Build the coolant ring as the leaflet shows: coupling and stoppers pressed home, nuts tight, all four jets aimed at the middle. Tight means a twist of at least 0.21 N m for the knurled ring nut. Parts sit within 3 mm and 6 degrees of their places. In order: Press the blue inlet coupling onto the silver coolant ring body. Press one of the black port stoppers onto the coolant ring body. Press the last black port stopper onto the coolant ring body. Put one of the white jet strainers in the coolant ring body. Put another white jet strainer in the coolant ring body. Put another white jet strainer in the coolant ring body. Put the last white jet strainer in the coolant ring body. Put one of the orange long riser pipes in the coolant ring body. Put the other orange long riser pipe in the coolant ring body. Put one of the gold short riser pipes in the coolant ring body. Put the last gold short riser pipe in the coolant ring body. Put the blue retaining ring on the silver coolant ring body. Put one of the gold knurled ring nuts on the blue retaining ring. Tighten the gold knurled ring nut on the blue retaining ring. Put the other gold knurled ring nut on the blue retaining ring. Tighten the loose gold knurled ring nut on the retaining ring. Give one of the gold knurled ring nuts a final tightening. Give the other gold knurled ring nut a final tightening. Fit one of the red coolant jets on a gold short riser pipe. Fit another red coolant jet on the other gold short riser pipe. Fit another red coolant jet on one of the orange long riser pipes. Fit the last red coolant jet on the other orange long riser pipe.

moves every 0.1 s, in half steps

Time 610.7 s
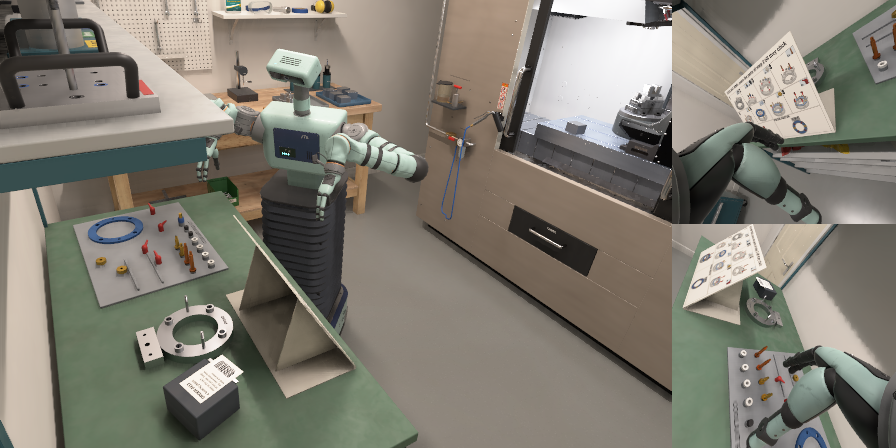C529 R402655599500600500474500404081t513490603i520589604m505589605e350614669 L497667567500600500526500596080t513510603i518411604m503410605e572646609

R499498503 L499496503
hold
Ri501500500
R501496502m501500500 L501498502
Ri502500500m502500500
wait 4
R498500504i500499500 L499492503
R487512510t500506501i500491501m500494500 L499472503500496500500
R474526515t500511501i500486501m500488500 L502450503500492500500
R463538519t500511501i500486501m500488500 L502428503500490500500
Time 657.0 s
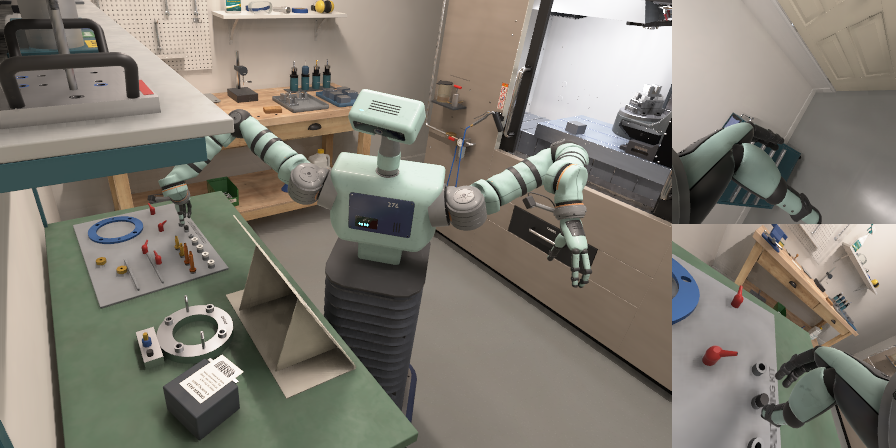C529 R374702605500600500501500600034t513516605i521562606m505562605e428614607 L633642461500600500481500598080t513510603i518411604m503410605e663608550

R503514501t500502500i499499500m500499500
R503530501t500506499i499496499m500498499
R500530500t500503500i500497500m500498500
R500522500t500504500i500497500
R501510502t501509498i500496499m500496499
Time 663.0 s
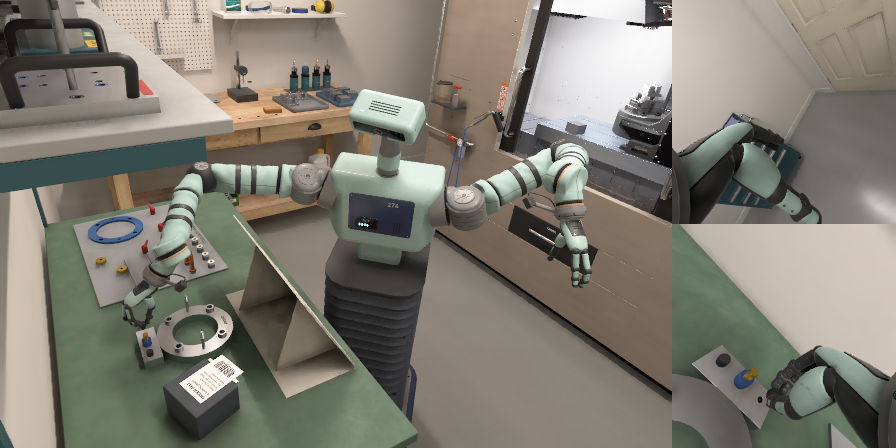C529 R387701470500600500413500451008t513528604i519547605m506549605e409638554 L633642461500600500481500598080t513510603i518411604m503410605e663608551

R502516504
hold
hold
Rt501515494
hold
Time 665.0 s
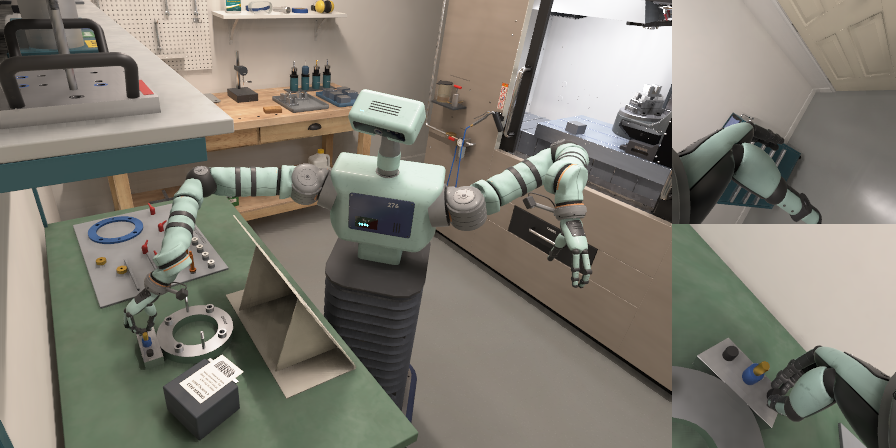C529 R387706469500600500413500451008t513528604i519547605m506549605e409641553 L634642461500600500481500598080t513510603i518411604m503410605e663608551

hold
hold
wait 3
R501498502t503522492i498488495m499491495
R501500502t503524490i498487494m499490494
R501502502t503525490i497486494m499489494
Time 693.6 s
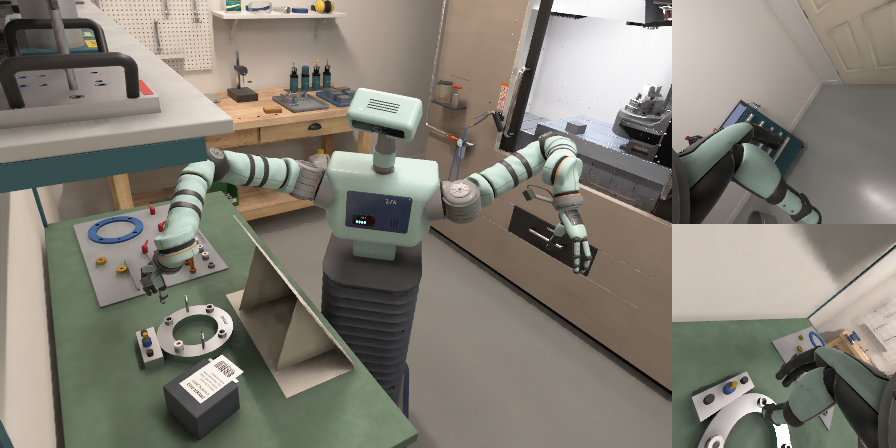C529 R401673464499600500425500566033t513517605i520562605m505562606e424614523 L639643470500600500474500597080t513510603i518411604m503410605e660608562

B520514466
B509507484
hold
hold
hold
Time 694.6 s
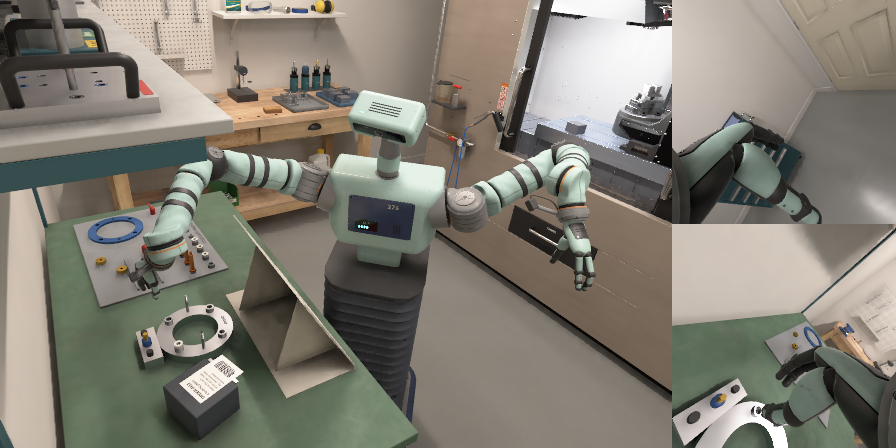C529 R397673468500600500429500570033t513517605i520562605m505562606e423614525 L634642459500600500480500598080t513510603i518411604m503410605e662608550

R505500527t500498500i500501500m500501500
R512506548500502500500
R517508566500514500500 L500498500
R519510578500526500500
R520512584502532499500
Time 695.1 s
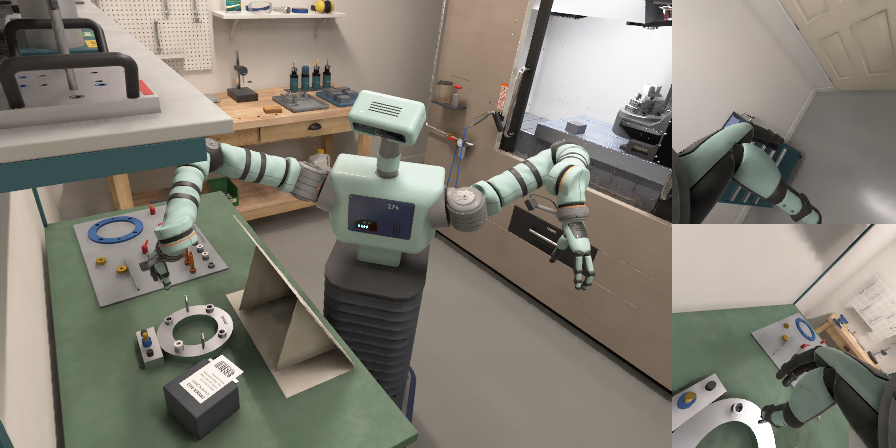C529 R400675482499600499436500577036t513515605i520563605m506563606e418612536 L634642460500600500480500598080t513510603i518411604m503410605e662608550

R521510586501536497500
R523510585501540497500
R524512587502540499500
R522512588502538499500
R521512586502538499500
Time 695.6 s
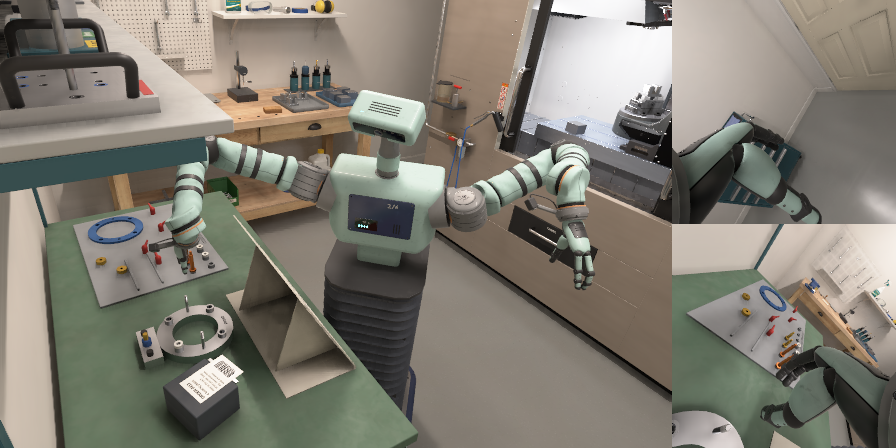C529 R406679505499600499466501594036t513515605i520563605m506563606e413615553 L634642460500600500480500598080t513510603i518411604m503410605e662608549

R521512586502540499500
R522512588501540497500
R522512588501538497500
R524512587502538499500
R524512587502540499500
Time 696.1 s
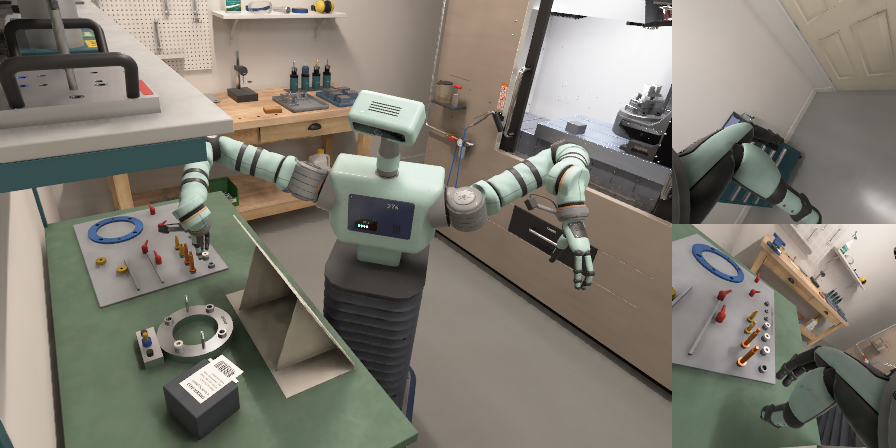C529 R412683528499600499502501600036t513515605i520563605m506563606e412622575 L634642460500600500480500598080t513510603i518411604m503410605e662608549

R523512585502540499500
R523512585502538499500e523514581
R521512586502538499500e532504585
R515510587502540499500e540500583
R502510585502538499500e544492574
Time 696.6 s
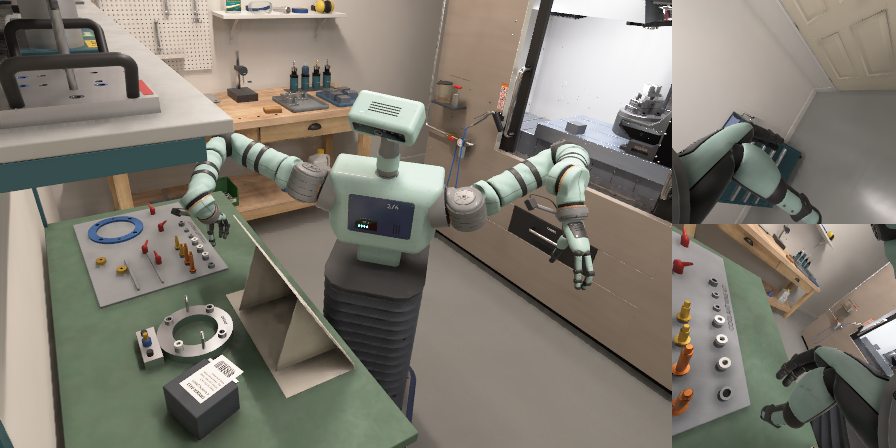C529 R418687552499600499538501592036t513515605i520563605m506563606e419626598 L634642460500600500480500598080t513510603i518411604m503410605e662608549

R472506567502538499500e534488550
R442506545500538500500e517494523
R432518525500536500500e499502498
R436530512503532501500e487510484
R458540502501522502500
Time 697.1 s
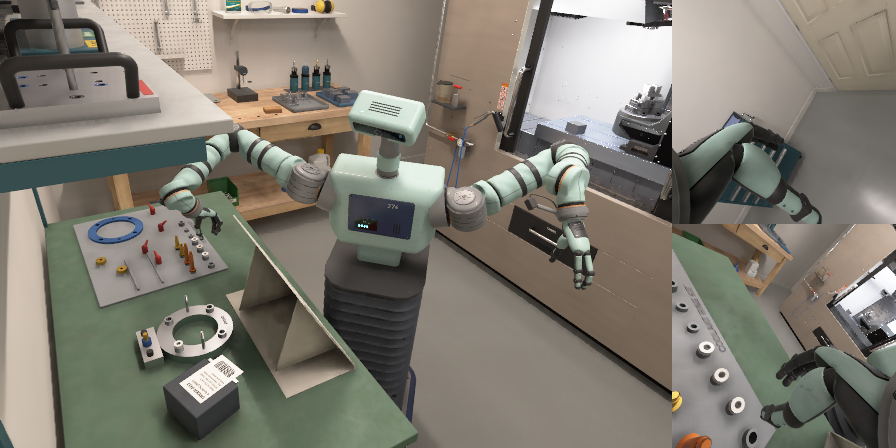C529 R404692563500600500567500574036t513515605i520563605m506563606e422626603 L634642460500600500480500598080t513510603i518411604m503410605e662608549

R482544500499512503500
R496538500e490502485
R501528502
R501514502
hold
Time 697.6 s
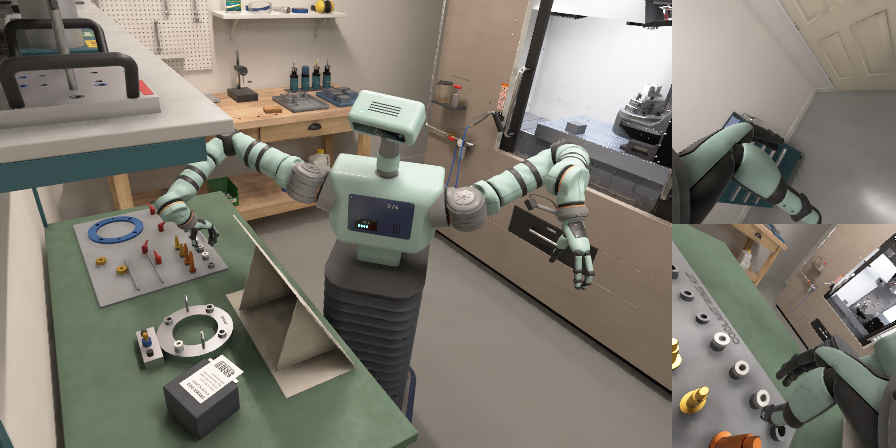C529 R402702563499600500571500570036t513515605i520563605m506563606e420627600 L634642460500600500480500598080t513510603i518411604m503410605e662608549

R501498502500500500500
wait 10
R502496499
hold
hold
hold
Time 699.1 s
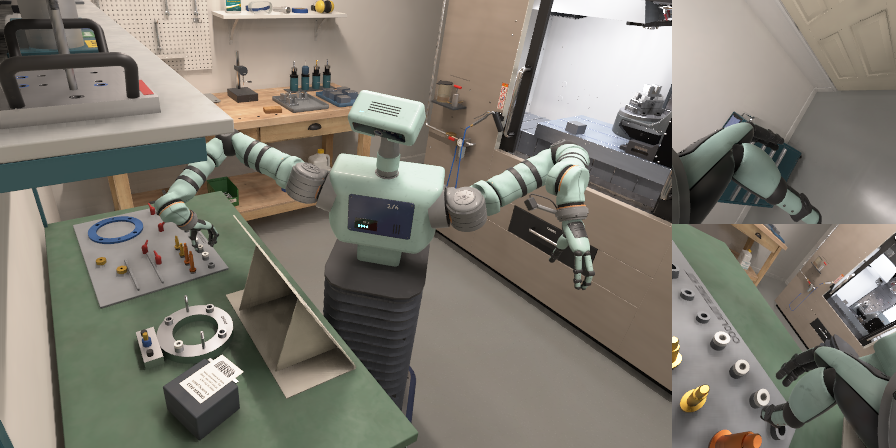C529 R402702563499600500571500570036t513515605i520563605m506563606e420627600 L634642460500600500480500598080t513510603i518411604m503410605e662608549

R502510504t500503500i500499500m500499500
R502522504499500498500t500507499i500497500m500497499e492494486
R503524501t500503500i500498500m500497500e492488481
R503522501t500504499i500498500m500497499
R501518502t500499500m500499500
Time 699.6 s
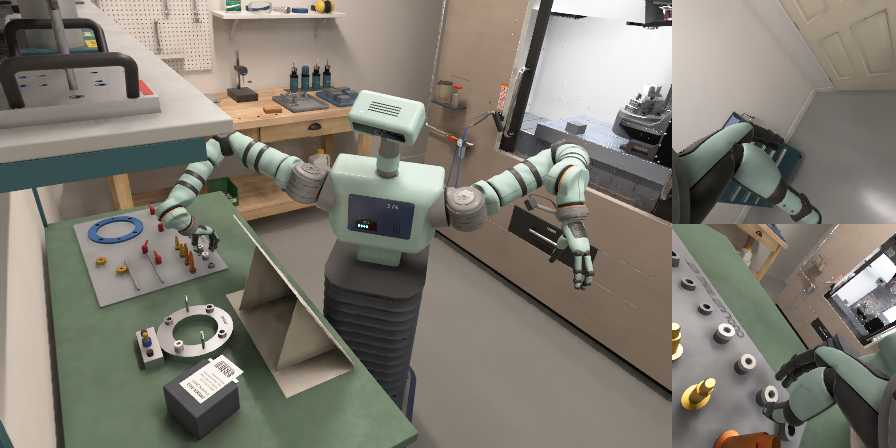C529 R402708563500600500571500570029t513519604i520561605m505560605e418626596 L634642460500600500480500598080t513510603i518411604m503410605e662608549

R501512502
hold
hold
hold
Rt500504500i500495500m500495500
hold
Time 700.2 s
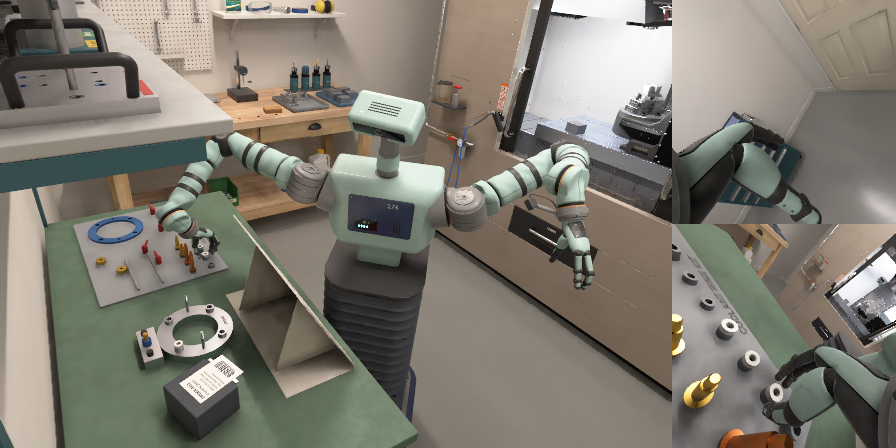C529 R402710563500600500571500570028t513519604i520560605m505559605e418626596 L634642460500600500480500598080t513510603i518411604m503410605e662608549

Rt500504500i500495500m500495500
R501498502t500504500i500495500m500495500
Rt500504500i500495500m500495500
Rt500504500i500495500m500495500
Rt500499500i500499500m500495500
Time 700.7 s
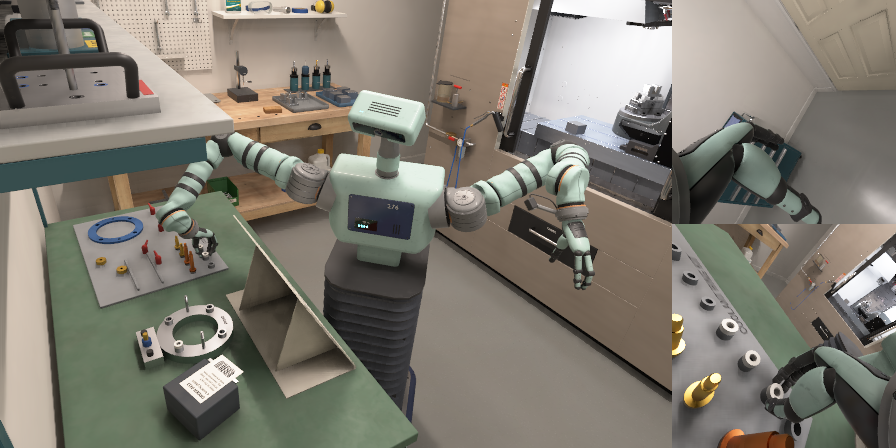C529 R402710563500600500571500570016t513524605i520553606m505552605e418626596 L634642460500600500480500598080t513510603i518411604m503410605e662608549

Rt500501500i500498500m500499500
Rt501507498i499496499m500498499
Rt501513497i499494498m500497498
Rt501511497i499495498
Rt501511497i499494498m499496498
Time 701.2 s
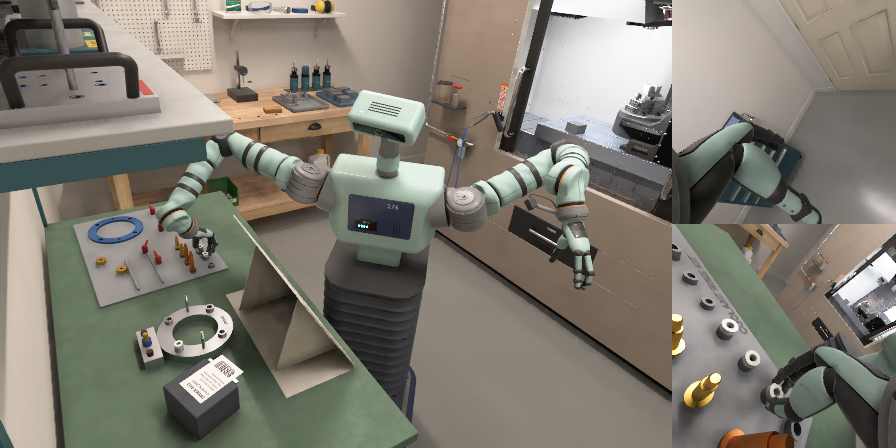C529 R402710563500600500571500570014t513525604i520552606m506550605e418626596 L634642460500600500480500598080t513510603i518411604m503410605e662608549

Rm499495498
Ri499493498
hold
R500496500t501511497e499492494
R500492500e499490494
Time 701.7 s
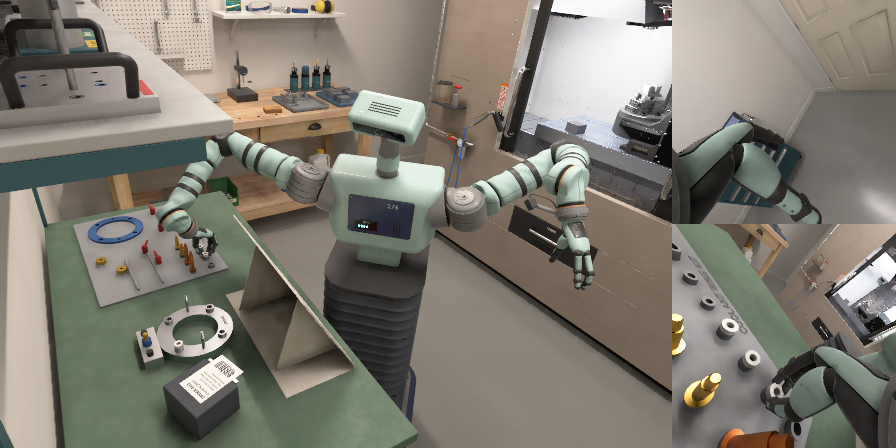C529 R402710563500600500571500570013t513525604i520552606m505550605e418625595 L634642460500600500480500598080t513510603i518411604m503410605e662608549

R501478502t501512497e504490503
R501460502e509486513
R501450502i498492498m500495498e513486516
R503448501t502514496m500494498e513490516
R503460501i498491497
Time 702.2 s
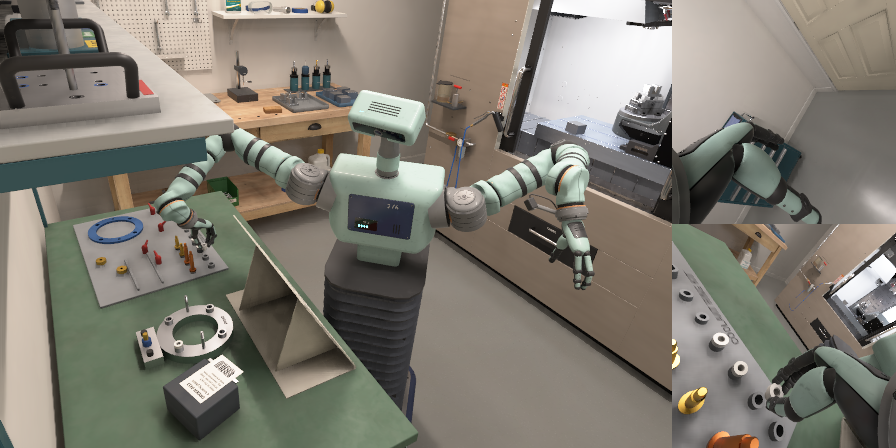C529 R402700563500600499571500570013t512526604i520552606m505550605e420622598 L634642460500600500480500598080t513510603i518411604m503410605e662608549

R501480502
hold
hold
hold
Re498520510
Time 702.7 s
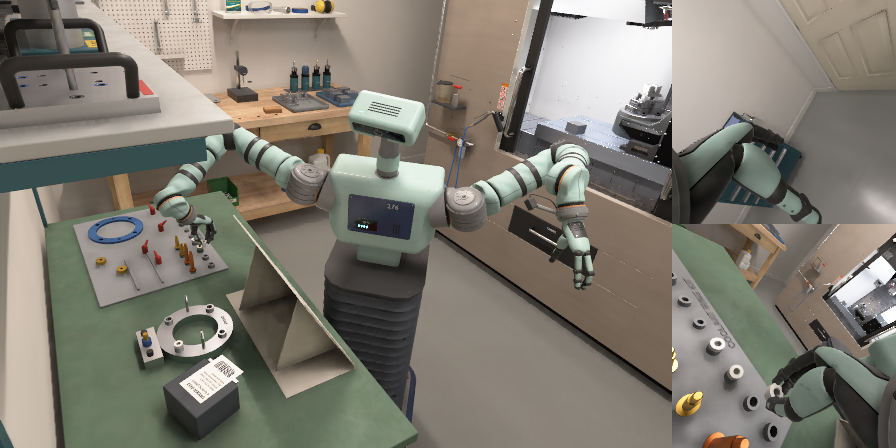C529 R402698563500600500571500570013t513526605i520552606m505550605e421622599 L634642460500600500480500598080t513510603i518411604m503410605e662608549

Re500540521
Re502548521
Re503552519
Re504552516
Re504550512
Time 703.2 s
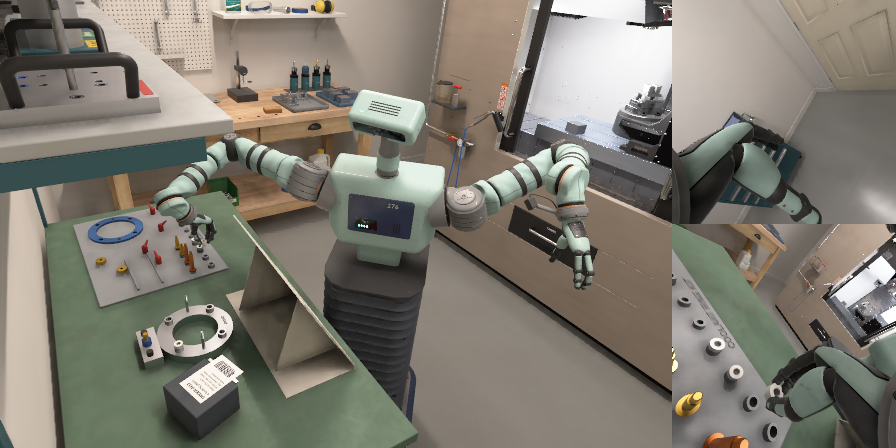C529 R402698563500600500571500570013t513526605i520552606m505550605e421634604 L634642460500600500480500598080t513510603i518411604m503410605e662608549

Re506548511
Re503540505
Re505532504
hold
hold
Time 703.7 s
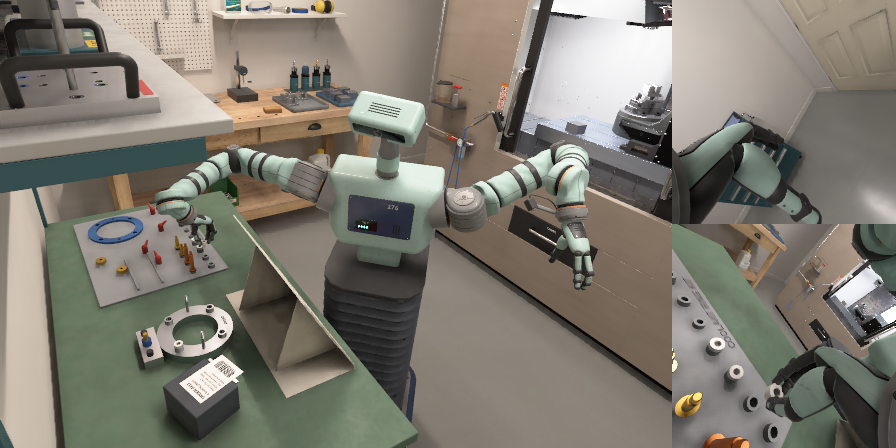C529 R402698563500600499571500570013t513526605i520552606m505550605e423644606 L634642460500600500480500598080t513510603i518411604m503410605e662609549

hold
hold
R502474499
R503450496500498500500
R511444474500490500500e488444482
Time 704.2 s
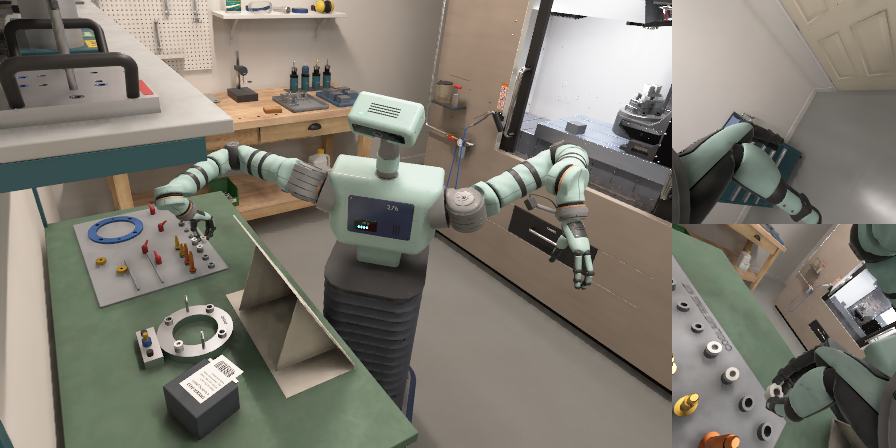C529 R402693562500600499571500571013t513526605i520552606m505550605e422640606 L634642460500600500480500598080t513510603i518411604m503410605e662608549

R523448445500482500500e477442460
R531464422503474501500e467454438
R536482406502470499500e463462418
R537492399499468498500e466460407
R539496400497468499500e474458400
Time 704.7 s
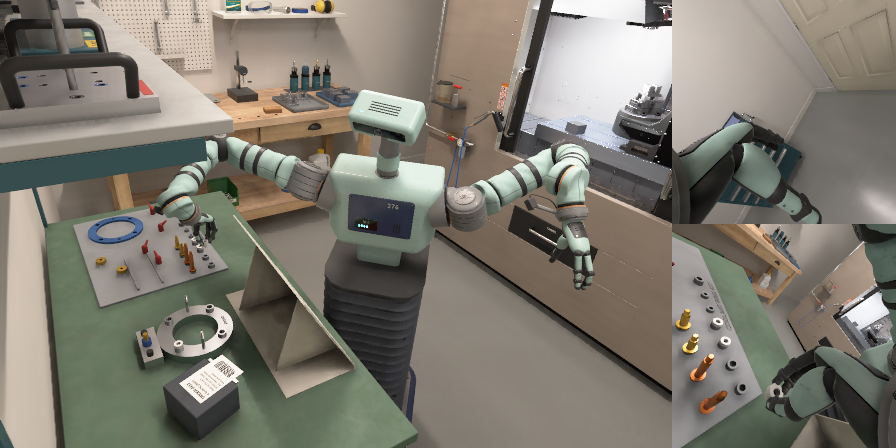C529 R410685540500600501551499586013t513526605i520552606m505550605e414627587 L634642460500600500480500598080t513510603i518411604m503410605e662608549

R539498400498468501500
R539498400498468501500
R539496400497468499500
R539496400497468499500
R539496400497468499500
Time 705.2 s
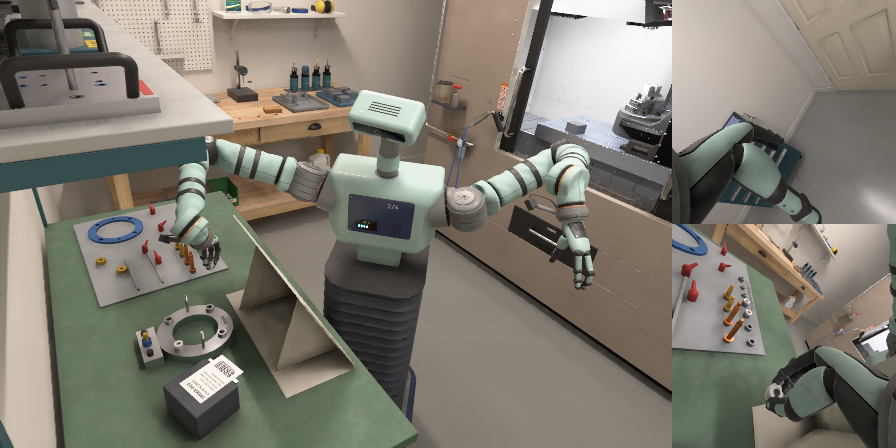C529 R421685512500600501522499597013t513526605i520552606m505550605e412618555 L634642460500600500480500598080t513510603i518411604m503410605e662608549

R538496401497468499500e527482390
R538496401497468499500
R538496401498470501500
R537498403498470501500
R534504411497470499500
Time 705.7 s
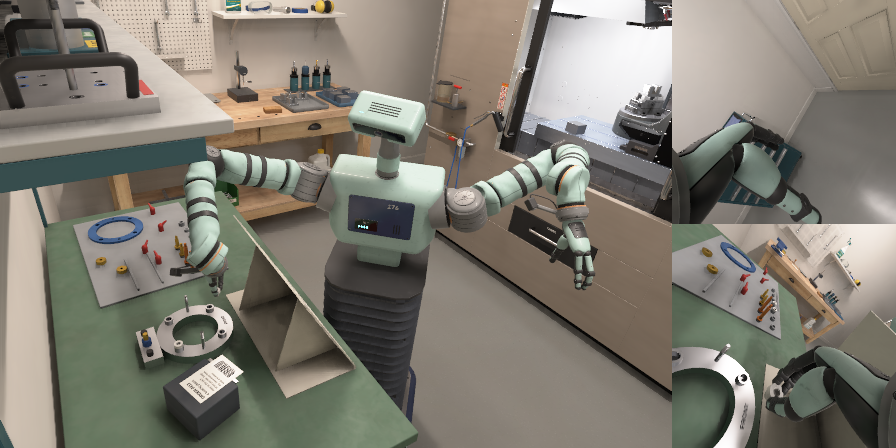C529 R432685484500600501493499600013t513526605i520552606m505550605e422615526 L634642460500600500480500598080t513510603i518411604m503410605e662608549

R527520427497472499500
R518536445496476502500
R508544468496484502500
R501546488
R497540499497498499500t501514495i499492497
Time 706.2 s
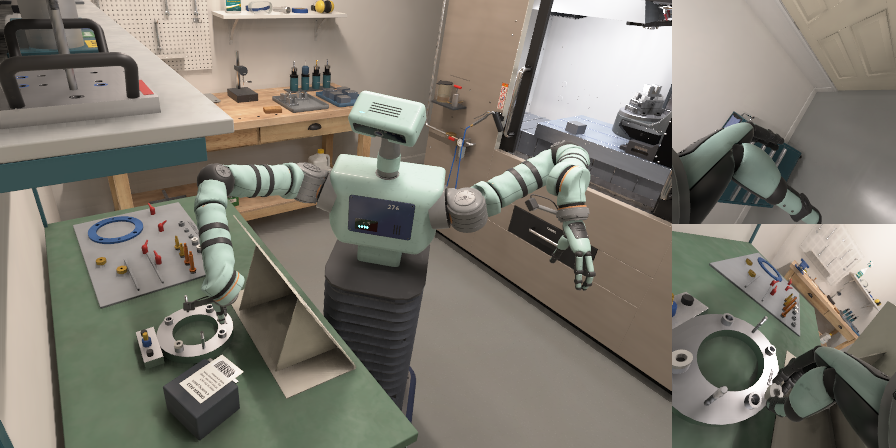C529 R437696471500600501475499597013t513526605i520552606m505550605e430621512 L634642460500600500480500598080t513510603i518411604m503410605e662608550

R497530504
R499516503
hold
hold
hold
hold
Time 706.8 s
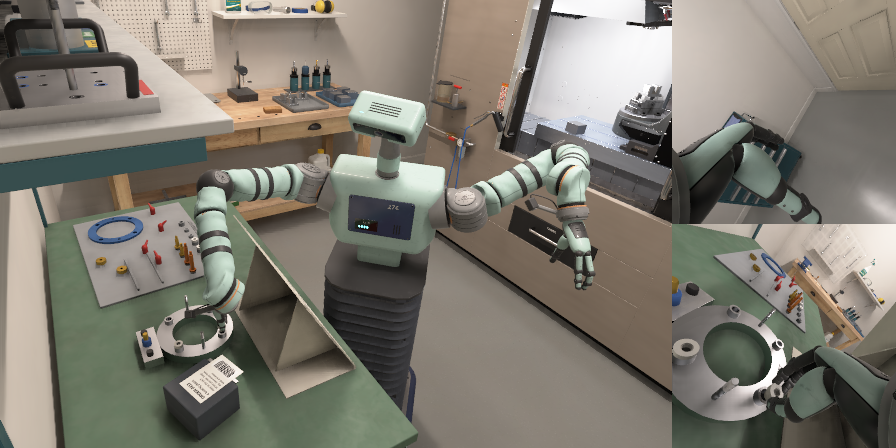C529 R436700471500600500475500597013t512526604i520551605m505550605e429624512 L634642460500600500480500598080t513510603i518411604m503410605e662608550

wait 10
R497498504
hold
hold
hold
R499500503
R497502504
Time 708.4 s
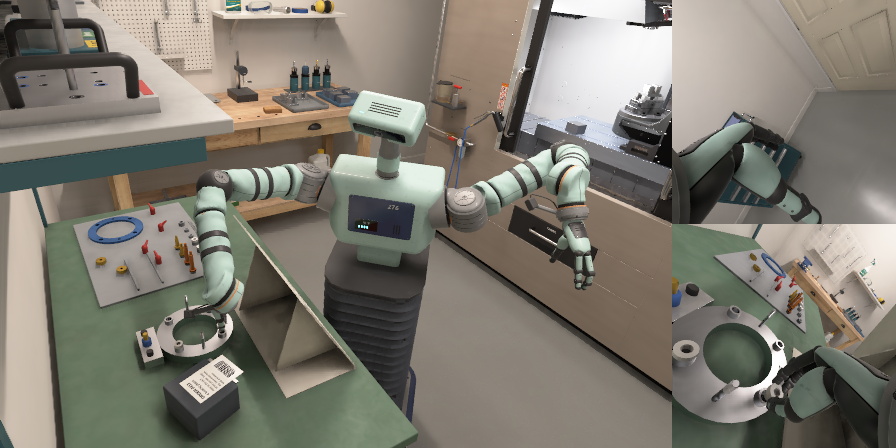C529 R436701471500600500475500597013t512526604i520551605m505550605e429624512 L634642460500600500480500598080t513510603i518411604m503410605e662608550

R498502505
R498504505t502513496m500494497
R497504504
R499502503
R499502503
